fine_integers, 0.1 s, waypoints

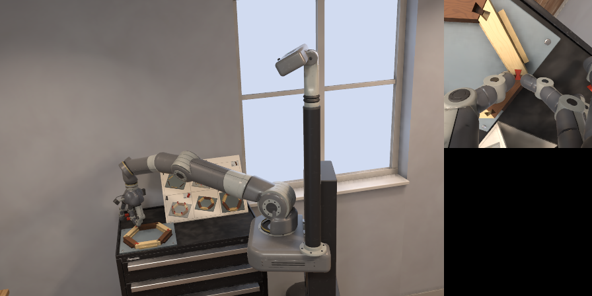R 747 -340 59, 2 -2 -100, 74 -67 3, 7, tips 0 -17 176, 30 95 176, 0 14 178, -30 94 176. Base. Camera 15 1476 1007, 15 -94 -30, -99 -13 -7
74738,-34010,5861,28455,12693,224,685,0,-1659,17587,3035,9546,17594,0,1356,17751,-3034,9434,17630,0,0,0

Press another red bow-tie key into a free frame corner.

73361,-32784,6261,28550,12473,197,1451,0,-1981,17590,3034,11376,16579,0,1702,17762,-3034,11570,16411,0,0,0
